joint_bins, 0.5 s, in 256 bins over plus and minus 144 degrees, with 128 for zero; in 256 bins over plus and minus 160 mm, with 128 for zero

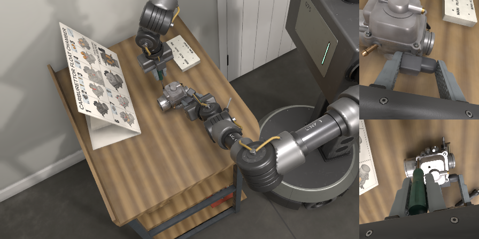R joints 112 10 -119 75 -72 27 48, 608 -145 959, 0 -1 -100, -96 -27 0, 20. L joints 85 17 -118 100 -6 -10 -94, 523 -86 834, 20 -79 -58, -97 -24 0, 50. Torso joints 672. Base. Camera 623 654 1989, -3 -50 -86, -96 26 -12

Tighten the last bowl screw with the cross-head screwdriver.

128 128 127 126 128 129 181 24 128 128 128 128 128 128 128 95 127 128 128 128
